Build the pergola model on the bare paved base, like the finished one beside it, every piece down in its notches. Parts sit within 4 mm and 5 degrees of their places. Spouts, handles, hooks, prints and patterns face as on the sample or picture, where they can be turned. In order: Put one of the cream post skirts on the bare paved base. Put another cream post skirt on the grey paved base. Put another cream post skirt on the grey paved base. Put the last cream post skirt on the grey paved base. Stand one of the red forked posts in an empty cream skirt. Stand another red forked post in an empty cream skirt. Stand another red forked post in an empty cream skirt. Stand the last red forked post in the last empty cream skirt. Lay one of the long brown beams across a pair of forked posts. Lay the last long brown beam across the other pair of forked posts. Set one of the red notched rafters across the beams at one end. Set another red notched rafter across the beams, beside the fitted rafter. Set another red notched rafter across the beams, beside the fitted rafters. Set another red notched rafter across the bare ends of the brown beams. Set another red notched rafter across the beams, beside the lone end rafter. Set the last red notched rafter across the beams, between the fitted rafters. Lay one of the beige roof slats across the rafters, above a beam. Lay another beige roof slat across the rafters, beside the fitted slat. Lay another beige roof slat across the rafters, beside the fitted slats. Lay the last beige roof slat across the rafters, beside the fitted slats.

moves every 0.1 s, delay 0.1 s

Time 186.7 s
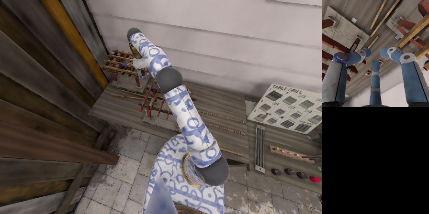C561 R467638385501600499515501599022t500481646i516510647m484510647e505574314

B500502500
B498507500
B496515500
R499500500500501500500 B494522500
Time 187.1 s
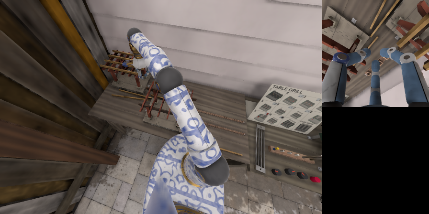C561 R467637384501600499515501599022t500481646i516510647m484510647e505574313

B492529500
R500500500500500500500 B491534500
B490537501
B490538501
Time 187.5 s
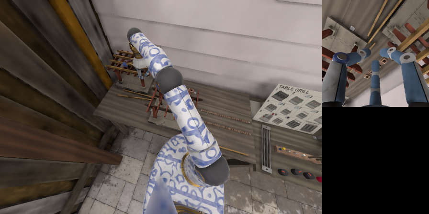C561 R467637385501600499515501599022t500481646i516510647m484510647e505574314

B490538500
B491537500
B491533501
B492527501
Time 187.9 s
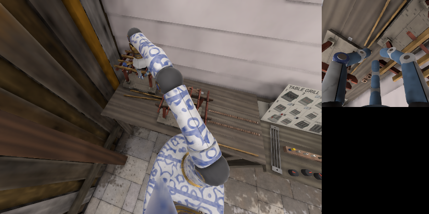C561 R467637385501600499515500599022t500481646i516510647m484510647e505574313

B494521500
B497514500
hold
hold
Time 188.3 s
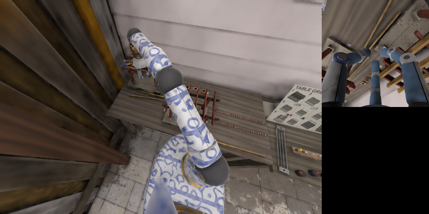C561 R467637385501600499515500599022t500481646i516510647m484510647e505574314

hold
R500509499t500496500i504502500m496502500 B500501500
R499520498
R499532497
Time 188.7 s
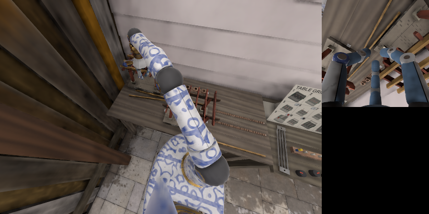C561 R467639384501600499515500599023t500480646i517510647m483510647e505574313

R500541496
R500548496
R499551495
R499551495
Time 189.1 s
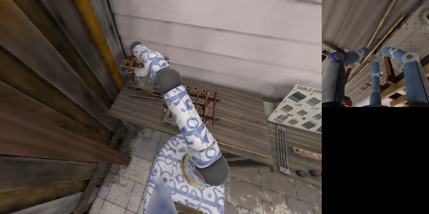C561 R467652383501600499515501599030t500477646i520512647m480512647e504575314

R500551494
R500550495
R500548497
R502543503
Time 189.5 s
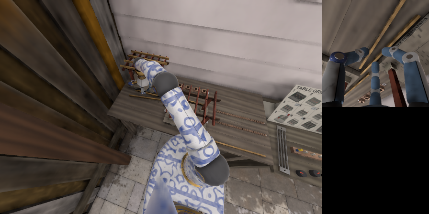C561 R467677381501600499515501599030t500477646i520512647m480512647e502582316

R504537510
R504527512
R503518509
R502509505
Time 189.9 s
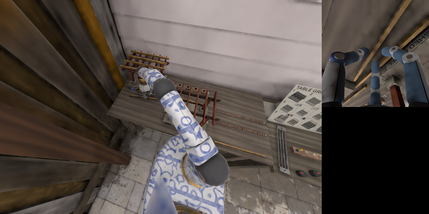C561 R468693384501600499515501599030t500477646i520512647m480512647e501594320

hold
hold
hold
R499507500
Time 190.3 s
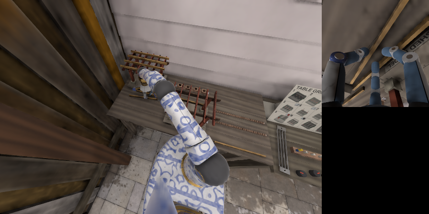C561 R468695385501600499515501599030t500477646i520512647m480512647e502597321

R499515500500501500500
R499519500
R500517500
R500510500
